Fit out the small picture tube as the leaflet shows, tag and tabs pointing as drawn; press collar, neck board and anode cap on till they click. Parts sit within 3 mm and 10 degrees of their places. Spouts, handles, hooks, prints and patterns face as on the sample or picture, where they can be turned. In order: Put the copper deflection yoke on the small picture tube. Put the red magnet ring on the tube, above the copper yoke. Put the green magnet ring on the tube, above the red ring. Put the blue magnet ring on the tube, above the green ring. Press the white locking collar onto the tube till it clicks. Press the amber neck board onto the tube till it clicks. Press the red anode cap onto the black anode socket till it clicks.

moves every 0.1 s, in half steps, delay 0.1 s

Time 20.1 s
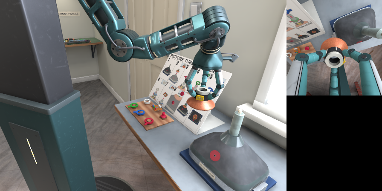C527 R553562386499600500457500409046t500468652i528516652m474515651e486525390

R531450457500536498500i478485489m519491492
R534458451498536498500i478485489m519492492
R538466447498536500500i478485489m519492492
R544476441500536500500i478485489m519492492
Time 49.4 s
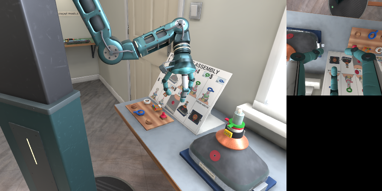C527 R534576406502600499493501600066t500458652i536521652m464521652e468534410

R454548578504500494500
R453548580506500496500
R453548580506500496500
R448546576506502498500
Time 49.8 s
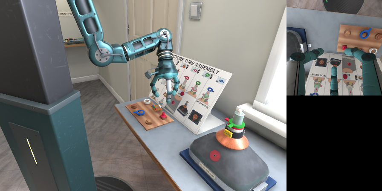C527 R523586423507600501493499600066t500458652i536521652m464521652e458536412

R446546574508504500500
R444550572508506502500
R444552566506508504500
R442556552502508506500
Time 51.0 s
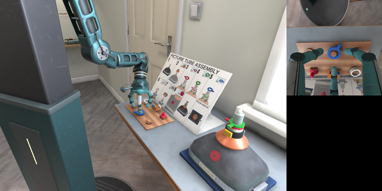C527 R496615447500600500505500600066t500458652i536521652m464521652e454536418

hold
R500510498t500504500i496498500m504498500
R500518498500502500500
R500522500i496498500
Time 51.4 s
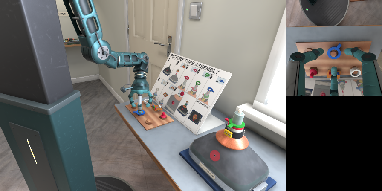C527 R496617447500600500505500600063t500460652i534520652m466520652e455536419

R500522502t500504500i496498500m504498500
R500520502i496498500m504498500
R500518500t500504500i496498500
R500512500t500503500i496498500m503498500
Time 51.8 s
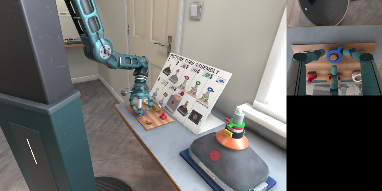C527 R496621447500600500506500600054t500464652i530517652m470518652e456536420

Rt500503500i496498500m503498500
Rt500503501i496498501m503498501
Rt500503501i496498501m503498501
Rt500504500i496498500m504498500
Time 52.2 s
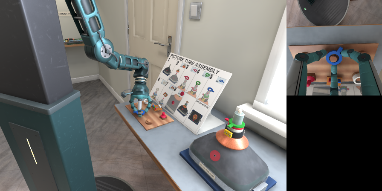C527 R496622447500600500506500600046t500468652i526515652m473516652e457535421

Rt500501500i499499500m505497500
Rt500505498i493496497m507496497
Rt500510496i487492494m512493494
Rt500514495i482489491m517490492
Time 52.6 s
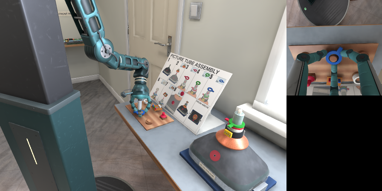C527 R496622447500600500506500600041t500470652i524514653m475514653e457535421

hold
R500498500m516491493
R502488500
R506476498500500498500
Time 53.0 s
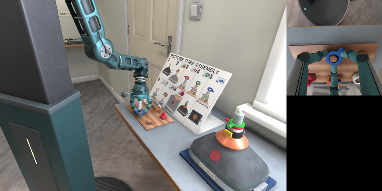C527 R496621447500600500506500600040t500471652i523513652m476514652e456536421

R520464499506502494500
R536456503512504490500
R562456506517512483500
R582460505521524479500
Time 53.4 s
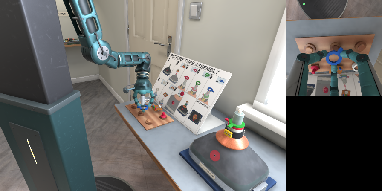C527 R504613448508599508510491599040t500471652i523513652m476514652e455536417

R588460495523542481500
R583462479522556485500
R577466468518562487500
R573468462518564489500
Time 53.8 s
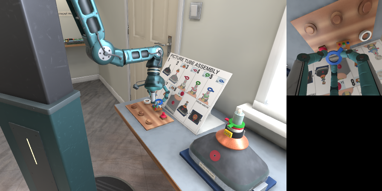C527 R521605445523596517538475589040t500471652i523513652m476514652e459536416

R565470458518564491500
R561472454516564493500
R556474452516564495500
R550474452518564497500
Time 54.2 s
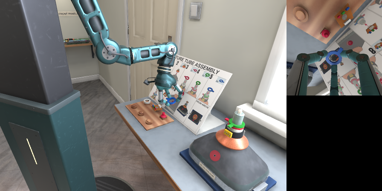C527 R535599436536592515573462557040t500471652i523513652m476514652e465534414

R544474453518564499500
R540474453518564499500
R536476453518564501500
R533474453518564503500
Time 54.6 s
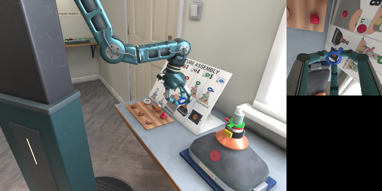C527 R545593425542590508590457511040t500471652i523513652m476514652e471533411

R531472455518564503500
R531472455520564503500
R529472455520564505500i484490493
R527472455520564505500
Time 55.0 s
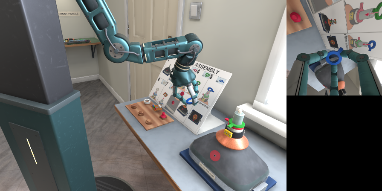C527 R553587414541591500582464456040t500471652i523513652m476514652e478530405

R525470455520562505500
R521470455522562507500
R519468455522562509500
R515466454520562509500
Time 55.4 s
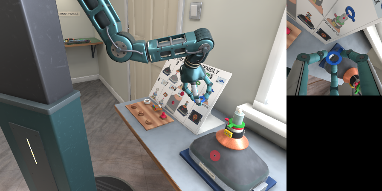C527 R557581406536593497558476422040t500471652i523513652m476514652e481529401

R511464454520562511500
R506464452520562513500
R500464450519562517500
R496462448517562519500
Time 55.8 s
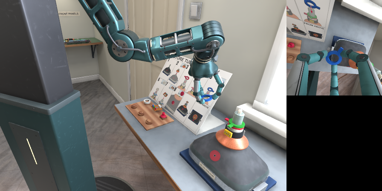C527 R559573395525597498517493402040t500471652i523513652m476514652e484527395

R492464448515562520500
R490466448511562522500
R494470450507564522500
R502476450505564518500
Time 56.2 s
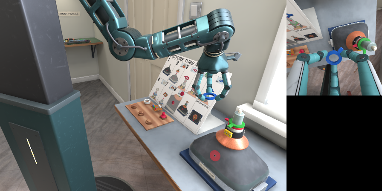C527 R557565384508600500470502405040t500471652i523513652m476514652e486524389

R514482452502566512500t500513495i484489493
R526486451502566506500i484489493
R542490443500562502500i484489493
R552498438500556500500i484489493
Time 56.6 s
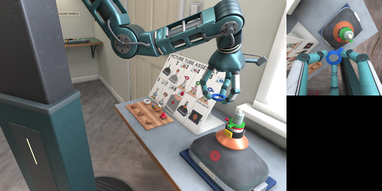C527 R561562373500600500429501430039t500471652i523513652m476514652e489521385

R550508442500538500500i484489492
R540518453498516500500i484489492
R523522473498504498500i484489492
R508520490i484489493
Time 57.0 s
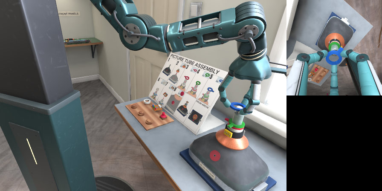C527 R571565361500600500414500449039t500471652i523513652m476514652e496513379

Ri484489493
R500502500500500500500i484489493
Ri484489492
Ri484489492
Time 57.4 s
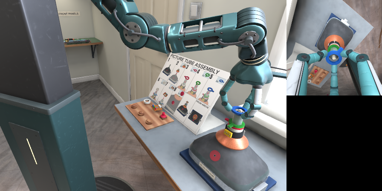C527 R572566361500600500414500449039t500471652i523513652m476514652e497513379

Ri484489492
R500506500500496500500i484489492
R500510500498492500500i484489492
R500518500i484489492
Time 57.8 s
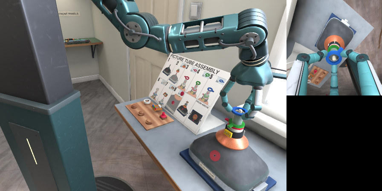C527 R572567361500600500416500446039t500471652i523513652m476514652e497513379

R500524500i485489492
R500530500i485489492
R500532500i485489493
R500526500i485489493
